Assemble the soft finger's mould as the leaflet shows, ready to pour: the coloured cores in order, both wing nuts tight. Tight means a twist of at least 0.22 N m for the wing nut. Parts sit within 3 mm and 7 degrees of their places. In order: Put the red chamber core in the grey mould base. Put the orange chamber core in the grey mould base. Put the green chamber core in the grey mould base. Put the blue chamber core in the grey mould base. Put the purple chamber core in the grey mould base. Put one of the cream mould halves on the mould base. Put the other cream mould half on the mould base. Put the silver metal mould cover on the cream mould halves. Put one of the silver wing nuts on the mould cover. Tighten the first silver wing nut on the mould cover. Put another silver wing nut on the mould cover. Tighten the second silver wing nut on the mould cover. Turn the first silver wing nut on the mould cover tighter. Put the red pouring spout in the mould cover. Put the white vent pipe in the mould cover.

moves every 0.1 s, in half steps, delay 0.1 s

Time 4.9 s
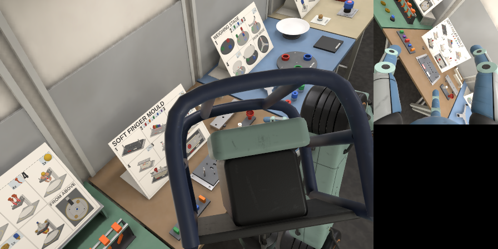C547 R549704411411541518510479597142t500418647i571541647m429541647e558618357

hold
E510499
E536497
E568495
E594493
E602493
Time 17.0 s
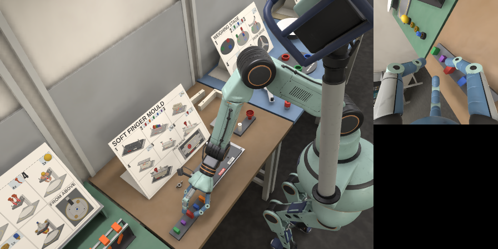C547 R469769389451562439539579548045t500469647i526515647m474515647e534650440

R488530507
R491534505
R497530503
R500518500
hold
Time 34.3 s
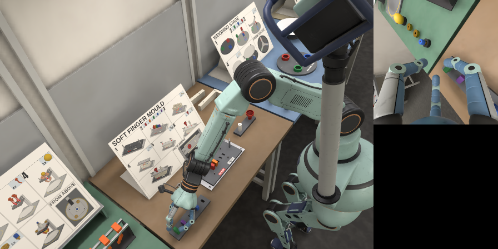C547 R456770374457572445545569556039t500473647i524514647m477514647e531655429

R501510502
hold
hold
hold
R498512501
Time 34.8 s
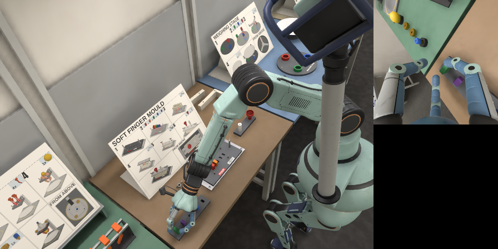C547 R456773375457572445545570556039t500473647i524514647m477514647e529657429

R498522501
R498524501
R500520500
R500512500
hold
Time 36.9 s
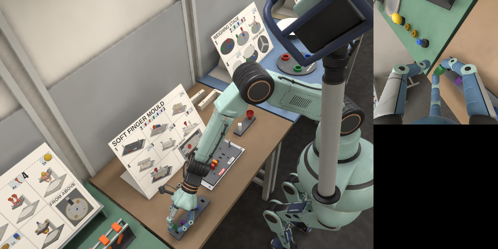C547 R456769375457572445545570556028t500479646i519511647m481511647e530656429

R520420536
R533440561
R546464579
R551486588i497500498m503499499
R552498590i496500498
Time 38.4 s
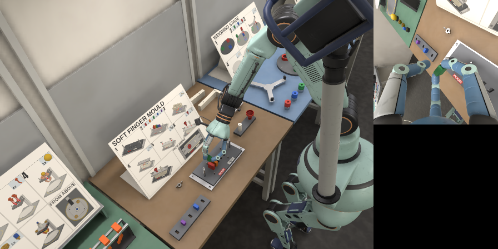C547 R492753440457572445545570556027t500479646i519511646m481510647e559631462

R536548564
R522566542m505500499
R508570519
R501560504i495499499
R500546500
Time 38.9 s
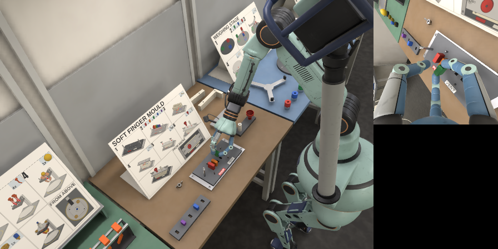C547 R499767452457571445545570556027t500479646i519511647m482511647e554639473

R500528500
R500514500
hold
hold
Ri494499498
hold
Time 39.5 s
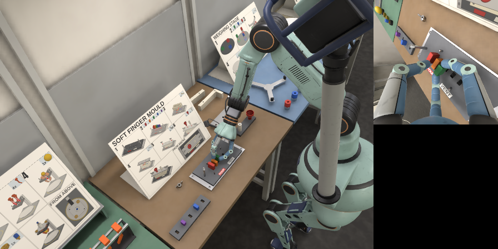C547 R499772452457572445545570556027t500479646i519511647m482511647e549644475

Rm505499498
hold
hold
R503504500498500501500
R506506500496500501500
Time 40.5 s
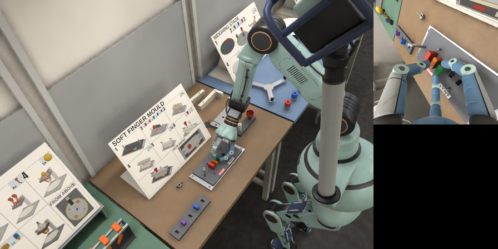C547 R500774452457570444545571554027t500479646i519510647m482511647e548646477

hold
Rm505499498
Ri494500498
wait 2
R500502500
R500504500t500495500i499502499m500502498
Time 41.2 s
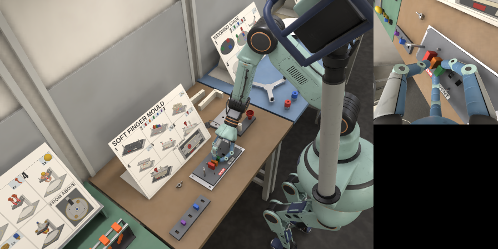C547 R500775452457570444545571554027t500479646i518511646m481511647e547646477

Ri500503499
Ri500503499m499503498
Ri501503500m499502499
Ri501502500m498501500
Ri502501500m498500501
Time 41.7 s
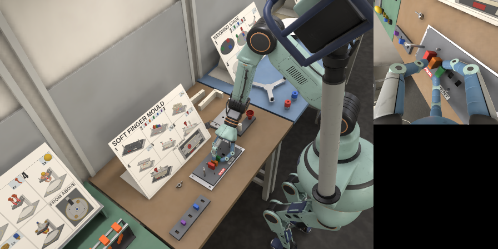C547 R500775452457570444545571554034t500474646i520513645m480514645e547647477

Ri502500501m498500502
Ri502499501
Ri502499501
R500496500m500499500
R499474498t500503499i497498499m503497499
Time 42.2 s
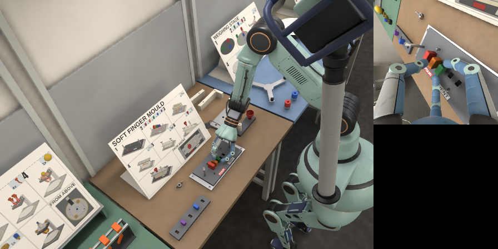C547 R500775452457570444545571554037t500474646i522514646m477514647e547647477

R499450496t500501500i499499500m501499500
R493430482t500502500i497498499m503498499
R483424464t500499501i501500501m499500501
R473440439
R464466420502500499500
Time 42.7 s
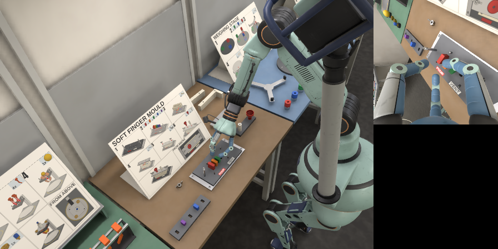C547 R498761448456571444545571555033t500476646i521512646m479512646e555636470

R457484411
R456496407503500500500
R457500408503500500500
R456500407502500499500
R457502408502500499500
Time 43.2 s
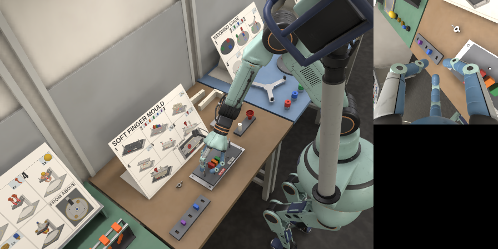C547 R487757424457573446546569556035t500475647i522512647m478512647e553633456

R458506410502500499500
R460526419502500499500
R467544433503500500500
R480558457
R489560481
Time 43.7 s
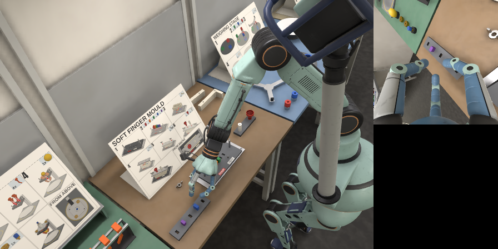C547 R476762401459574448547567558035t500475647i522512647m478512647e544639444

R495550494
R499536498
R500520500
R500508503
R501504502
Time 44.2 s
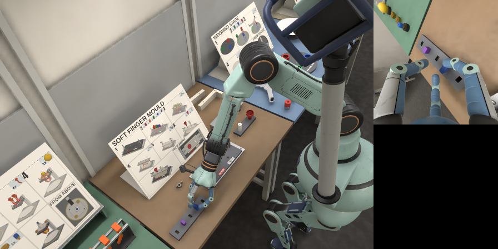C547 R474774398458574448546567558035t500475647i522512647m478512647e536648442

R500502500
hold
hold
R500510500
R502520499
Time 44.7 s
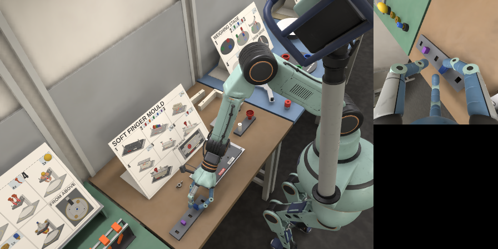C547 R474774398458574448546567558035t500475647i522512647m478512647e535648442

R500522497
R499518498
R500510500
hold
hold
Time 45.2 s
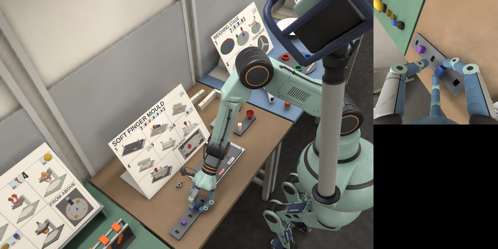C547 R475779398458574448546567558035t500475647i522512647m478512647e532652441

hold
Rt500506500i495497500m505497500
hold
Rt500502499i497499499m503499499
Rt500503499i495497498m506497498
Rt500501500i498499500m502500500
Rm502500500
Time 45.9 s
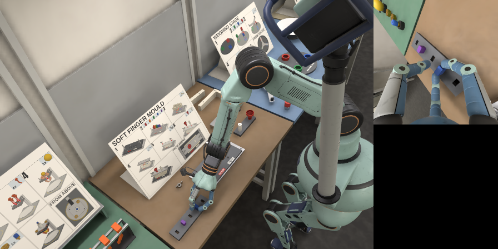C547 R475779398458574448546567558026t500479646i518510646m482510647e532651441

Rm501500500
Ri498500499
R500494500m502500499
R500484500i497500499
R502468499
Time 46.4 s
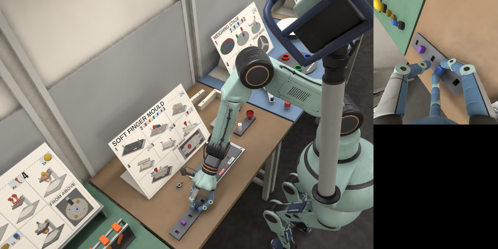C547 R475778398458574448546567558024t500481647i518510647m482510647e533651441

R502448499
R502428506m503499499
R507414515i497500499
R517418536
R532438562
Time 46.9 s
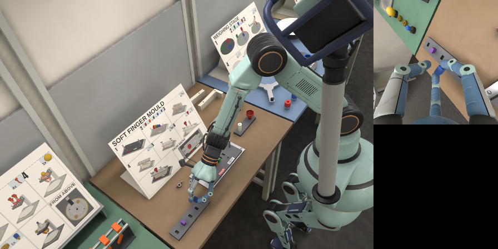C547 R475762399458574448546567558024t500481647i518510647m482510647e543640443

R539466580
R543488589m504499499
R546500592
R546502592
R546502595
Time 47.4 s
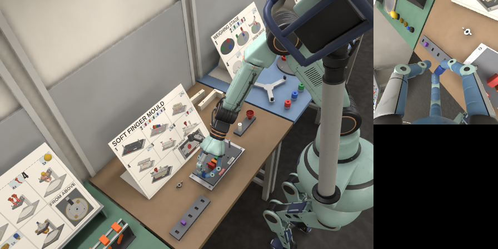C547 R486753421458574448546567558024t500481647i517510647m483510647e556631454

R544502596i496499498
R546504595
R544504593
R541522583m504500498
R531550565
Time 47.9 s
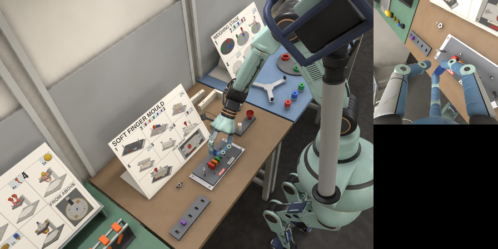C547 R498753447458574448546567558024t500481647i517510646m482509647e562629465

R519568541
R507570518
R502560506m505500499
R500546500
R500530500
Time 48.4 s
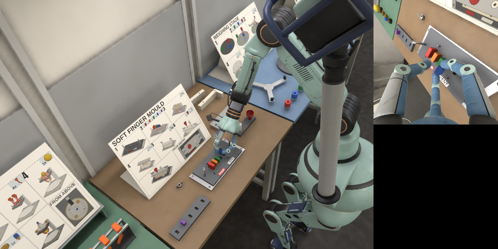C547 R503769457458574447546567558024t500481647i517510646m483510646e554640475

R500512500
R500504500
Ri495499499
hold
hold
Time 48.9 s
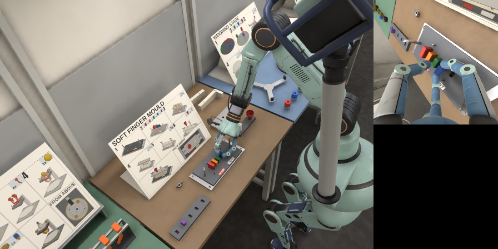C547 R503773457458574448546567558024t500481647i517510646m483510647e551643477

hold
R500502500
R499506498m505499498
R499508498
R500508500
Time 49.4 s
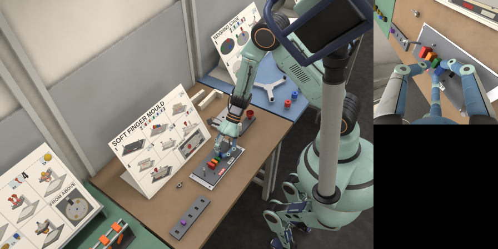C547 R503774456458574448546567558024t500481647i517510647m483510647e550643477

R501510502
R500508500
R500504500
hold
Ri494500498
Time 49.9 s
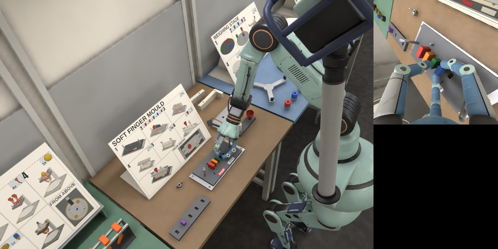C547 R503776457458574448546567558024t500481647i517510647m483510647e549645478

hold
hold
R500502500
Rt500495500i499502498m500502498
R500502500i500502498
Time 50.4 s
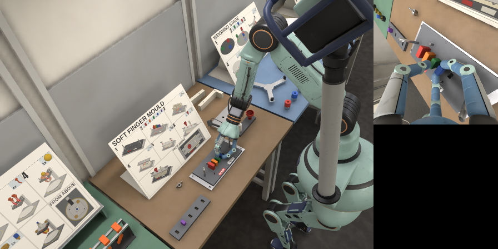C547 R503776457458574448546567558024t500480647i517510647m483510647e549645478

Ri501502498m499503499
Rt500498500i502502499m499502500
Rm499502500
Ri502501501m498501500
Ri502500502
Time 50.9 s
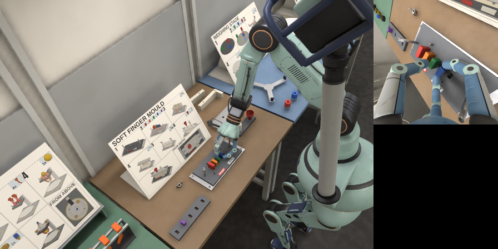C547 R503776457458574448546567558031t500475647i519513645m481513645e549645478

Rm498501501
Ri501499501m498501501
R500496500t500501500i500499500m497501501
R499474498t500503499i496497499m501498500
R499450496m502498499
R493430482t500503499m503498499
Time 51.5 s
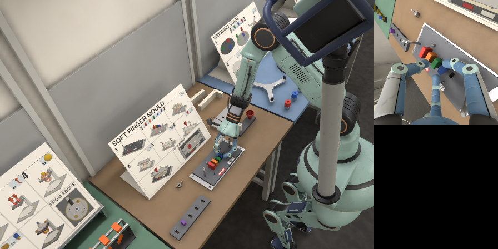C547 R503772456458574448546567558031t500477646i520512646m479512646e550643477

R482422463t500499501i502501501m500500501
R465440440i503501501
R456466422
R449486412
R450496409
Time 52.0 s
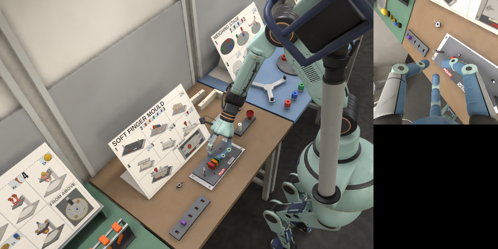C547 R494757441458575448547566558031t500477647i520511647m479512647e558632465

R451500411
R450500409
R450500409
R448500408
R448500408
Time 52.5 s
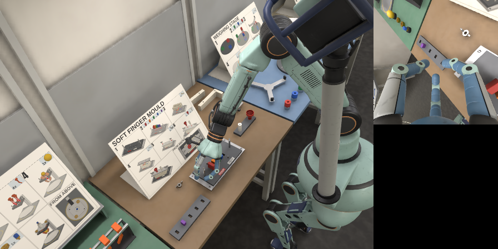C547 R481757416459575448547567558032t500477647i521511647m479512647e551634453

R448500410
R449502412
R449506412
R454524421
R462544433
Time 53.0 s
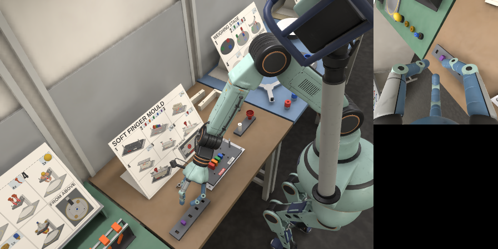C547 R467758391459575448546567558032t500477647i521511647m479512647e543640440

R474558457
R486562480
R495552494
R497536500
R498520501
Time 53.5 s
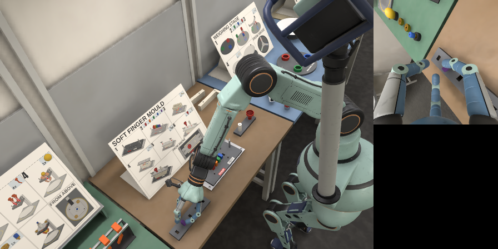C547 R462773383458575448546567558032t500477647i521511647m479512647e533652433

R500510500
hold
hold
hold
R500512500
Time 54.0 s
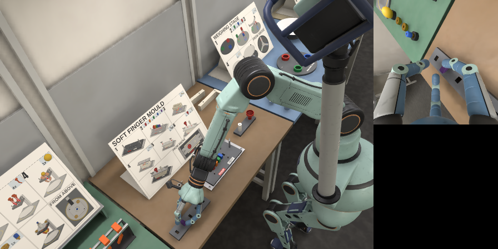C547 R462775383458574448546567558032t500477647i521511647m479512647e531654432

R501522502
R498524501
R498520501
R500512500
hold
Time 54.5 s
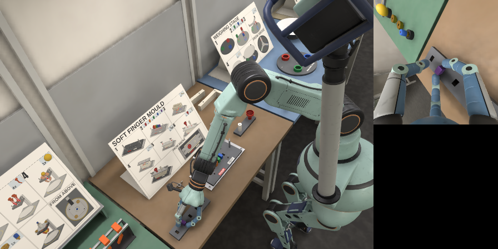C547 R462780383458574448546567558032t500477647i521511647m479512647e529657432

R500500500
hold
Rt500506500i495497500m505497500
hold
Rm505497500
Rt500504498i495498498m505497498
Rt500500499i498500500m502499500
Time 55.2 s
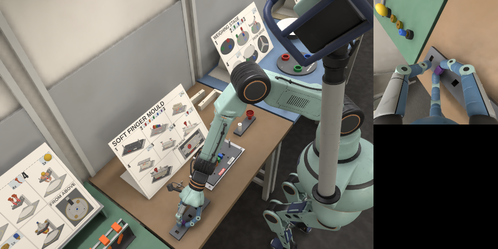C547 R462780383458574448546567558022t500482647i517509647m483510647e529658432

Ri498500499
Rt500499501
Rm502500499
R500498500
R500490500
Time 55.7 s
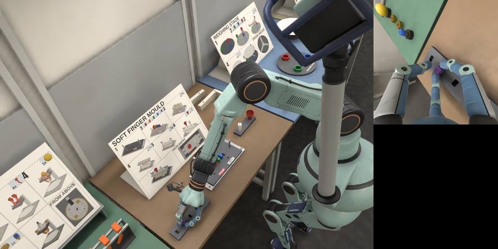C547 R462780383458574448546567558021t500482647i516509647m483509647e529658432

R500476500m503500499
R501458502i498500500
R503442503
R510428515i497500499
R520424533m503499499
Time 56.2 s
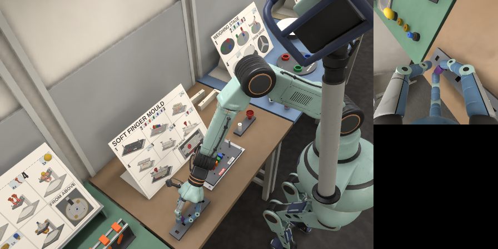C547 R462771383458574448546567558021t500483647i517509647m484509647e533651433

R535442557
R545466575i497499499
R548486585i496499499
R549498587
R549502587m504499498
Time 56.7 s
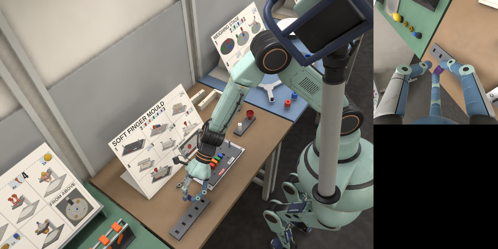C547 R471758399458574448546567558020t500483647i516509647m484509647e545638443

R549502587
R551502588
R549502587
R549502587
R549502587i496500498
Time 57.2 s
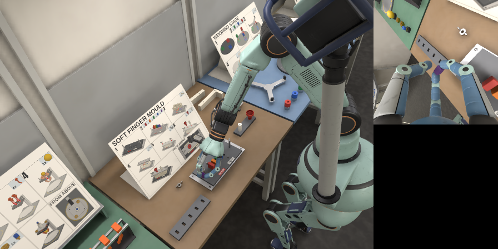C547 R485758423458574448546567558020t500483647i516509647m484509646e552634455

R549502587
R549502587m504500499
R549500587
R548504585i495500499
R542524575
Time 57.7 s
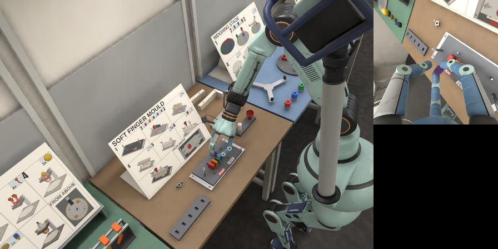C547 R499758448458574448546567558020t500483647i516509646m484509646e559632467

R533544561
R518554537m505499499
R507556515i495499498
R501548504
R500534500
